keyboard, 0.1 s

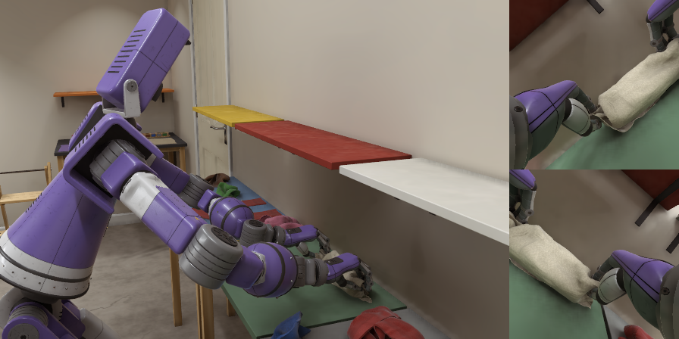R 257 563 1161, 62 76 21, 68 -65 36, 0, tips 16 42 123, 22 57 126, 4 55 125, -13 49 122. L 189 563 1357, 62 76 21, -76 64 -10, 2, tips 16 -39 123, 21 -57 126, 4 -56 126, -12 -50 122. Base. Camera 605, 0 22 98, 100 2 0

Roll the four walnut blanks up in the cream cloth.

L> f1 x2
